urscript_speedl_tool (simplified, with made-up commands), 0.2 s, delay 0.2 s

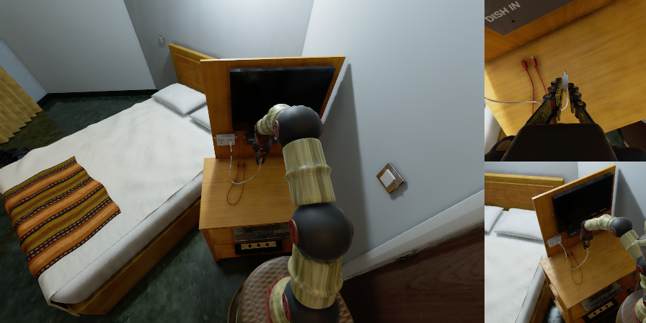R 111 810 714, 4 99 14, 96 0 -28, 12. Base. Camera 1741, 0 75 66, 100 0 0

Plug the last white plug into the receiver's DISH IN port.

speedl(in_tool([0.140, -0.057, -0.011, 0.08, 0.04, -0.56]), a=5)
rq_move(254)
set_base([0.000, 0.000, 0.00])
